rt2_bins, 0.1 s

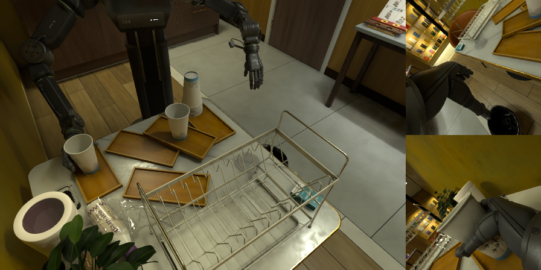R 638 -250 841, 65 76 0, 76 -65 0, 81, tips 13 -15 101, 18 93 102, 3 94 103, -11 94 100, -23 90 84. L 383 419 882, 0 0 -100, -100 0 0, 81, tips 13 10 103, 18 -89 104, 3 -89 105, -11 -90 102, -24 -88 86. Base. Camera 1270 38 1509, -69 14 -71, 20 98 0

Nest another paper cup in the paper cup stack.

0 128 128 128 128 128 128 0 128 132 130 128 124 130 128 124 130 128 124 130 128 122 132 128 128 128 128 128 128 0 128 128 128 128 128 128 128 128 128 128 128 128 128 128 128 128 128 128
